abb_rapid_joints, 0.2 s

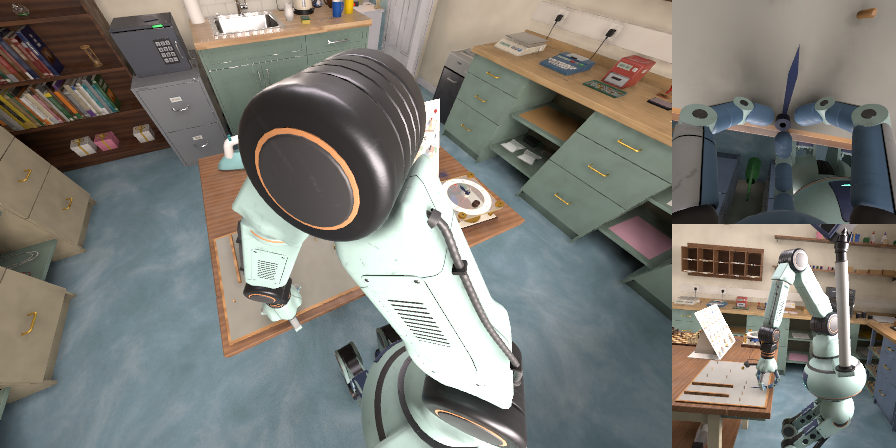R joints -40 25 131 -22 17 168, 244 237 10, 0 0 -100, -30 -95 0, 23, tips 0 -19 132, 17 10 133, -17 9 132. Torso joints 222. Base. Head -24 55. Camera 41 181 679, 52 -23 -82, -41 -91 0
MoveAbsJ [-40.3,24.6,131.5,-22.0,17.3,168.3], vmax, fine, tool0;
g_MoveTo 23.0;
Set_thumb [0.0,-19.2,132.4];
Set_index [17.0,9.8,132.8];
Set_middle [-17.3,9.4,132.5];
Set_torso [222.4];
Set_base [0.0,0.0,0.0];
Set_head [-24.1,55.0];

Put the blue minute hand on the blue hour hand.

MoveAbsJ [-40.3,24.6,131.5,-22.1,17.2,168.8], vmax, fine, tool0;
g_MoveTo 23.3;
Set_index [17.5,10.2,132.9];
Set_middle [-17.6,9.6,132.5];
Set_head [-23.9,54.9];
